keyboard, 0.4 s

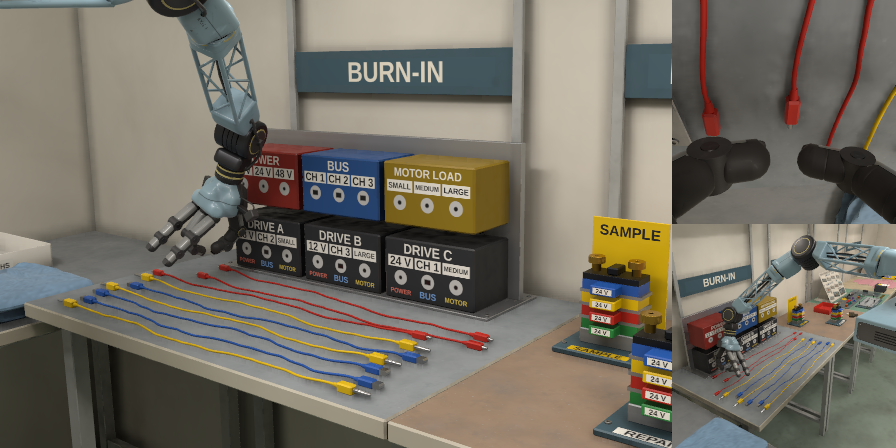R -286 423 1807, -33 92 20, -68 -8 -73, 17, tips 0 -21 158, 30 125 157, 0 19 160, -30 125 157. Camera 1330, -1 20 98, 100 3 0

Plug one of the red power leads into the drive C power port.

> f10 x1
